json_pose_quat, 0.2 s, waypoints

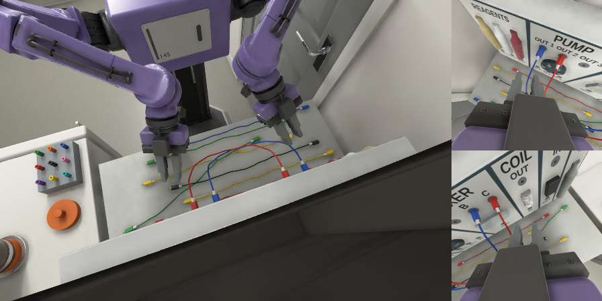R 537 -141 244, 62 -21 -76, -36 -93 -4, 22. L 551 168 271, 59 32 -74, 30 -94 -16, 22. Base. Camera 717 -67 776, -34 13 -93, 34 94 0
{"right": {"position": [0.537, -0.141, 0.244], "rotation": [0.045, 0.920, -0.178, 0.347], "gripper": 0.022}, "left": {"position": [0.551, 0.168, 0.271], "rotation": [0.130, -0.926, -0.115, -0.334], "gripper": 0.022}, "base": [0.000, 0.000, 0.000]}

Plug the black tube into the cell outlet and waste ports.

{"right": {"position": [0.510, -0.156, 0.203], "rotation": [0.075, 0.894, -0.275, 0.345]}, "left": {"position": [0.535, 0.205, 0.250], "rotation": [0.154, -0.911, -0.202, -0.325]}}
